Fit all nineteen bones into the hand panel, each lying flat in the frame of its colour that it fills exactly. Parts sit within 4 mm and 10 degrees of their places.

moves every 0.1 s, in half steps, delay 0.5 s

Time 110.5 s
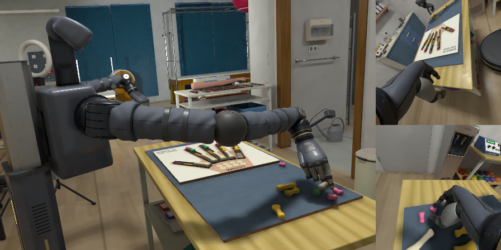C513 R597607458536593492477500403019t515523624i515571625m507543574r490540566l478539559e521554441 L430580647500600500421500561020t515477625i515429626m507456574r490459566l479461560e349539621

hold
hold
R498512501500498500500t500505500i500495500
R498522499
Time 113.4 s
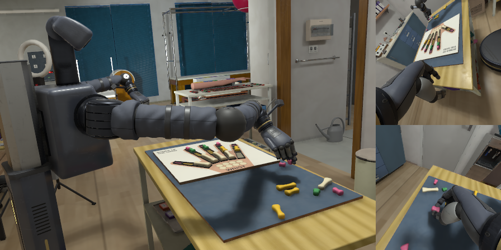C513 R580601505535593514538499408003t516533624i516558626m507544564r490541557l479541552e522552449 L430580647500600500421500561020t515477625i515429626m507456574r490459566l479461560e349539621

R459498611500458500500e492498555
R459500611502458499500e490496555
R459500611502456499500
R459498613500456500500
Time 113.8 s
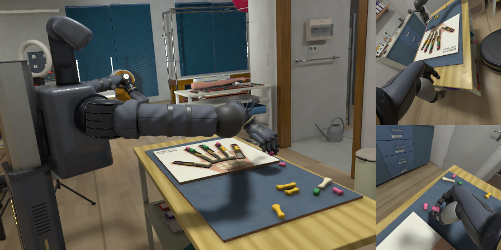C513 R570601531528593525567500425003t516533624i516558626m507544563r490542556l478542551e522552460 L430580647500600500421500561020t515477625i515429626m507456574r490459566l479461560e349539621

R459500613500458500500
R459502613502458499500e475500562
R461502610502458499500e471498563
R463504599500460500500e469500564
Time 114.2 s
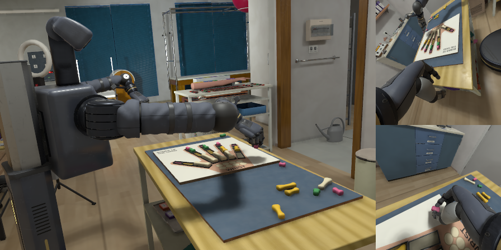C513 R561601556519593532587499451003t516533624i516558626m507544563r490542556l478542551e520551473 L430580647500600500421500561020t515477625i515429626m507456574r490459566l479461560e349539621

R468510585500466500500
R479512561502478499500
R488514535502488501500
R496514514502494501500
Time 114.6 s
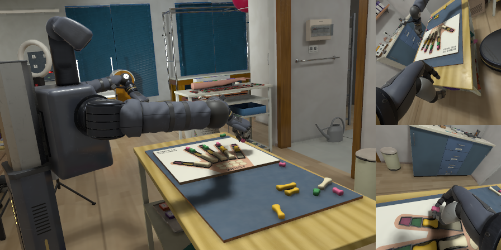C513 R552601582507593536598499482003t516533624i516558626m507544563r490542556l478542551e514552488 L430580647500600500421500561020t515477625i515429626m507456574r490459566l479461560e349539621

R501510502
R502504499
hold
R500500500
